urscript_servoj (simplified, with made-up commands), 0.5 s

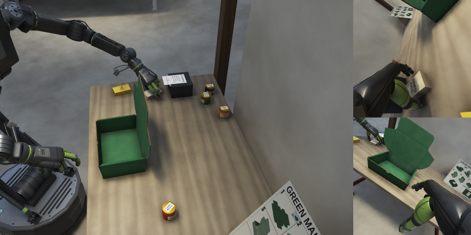R joints 96 59 -115 95 111 -29 -13, 524 -233 149, -4 19 -98, 80 60 8, 96, tips 15 -12 123, 24 105 125, 7 107 125, -10 40 66, -21 39 60. L joints 36 53 -45 68 79 -28 -46, 596 417 22, 33 19 -93, -80 57 -17, 78, tips 15 0 124, 24 -93 126, 6 -93 125, -10 -40 66, -21 -39 59. Torso joints 447. Base. Camera 1123 -752 989, -24 71 -67, 94 33 1
right: servoj([1.6678, 1.0362, -2.0127, 1.6539, 1.9393, -0.5015, -0.2321])
right: rq_move(0)
right: set_thumb([0.015, -0.012, 0.123])
right: set_index([0.024, 0.105, 0.125])
right: set_middle([0.007, 0.107, 0.125])
right: set_ring([-0.010, 0.040, 0.066])
right: set_little([-0.021, 0.039, 0.060])
left: servoj([0.6264, 0.9168, -0.7899, 1.1782, 1.3713, -0.4821, -0.7944])
left: rq_move(48)
left: set_thumb([0.015, 0.000, 0.124])
left: set_index([0.024, -0.093, 0.126])
left: set_middle([0.006, -0.093, 0.125])
left: set_ring([-0.010, -0.040, 0.066])
left: set_little([-0.021, -0.039, 0.059])
set_torso([0.447])
set_base([0.000, 0.000, 0.0000])

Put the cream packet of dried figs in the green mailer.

right: servoj([1.6669, 1.0348, -2.0120, 1.6516, 1.9408, -0.5021, -0.2332])
right: set_index([0.023, 0.106, 0.124])
right: set_middle([0.007, 0.106, 0.125])
right: set_ring([-0.010, 0.041, 0.066])
left: servoj([0.6261, 0.9135, -0.7916, 1.1744, 1.3689, -0.4805, -0.7954])
left: rq_move(104)
left: set_thumb([0.015, -0.014, 0.124])
left: set_index([0.024, -0.082, 0.126])
left: set_middle([0.006, -0.081, 0.125])
left: set_ring([-0.010, -0.040, 0.065])
left: set_little([-0.021, -0.039, 0.060])
set_base([0.000, 0.000, 0.0001])
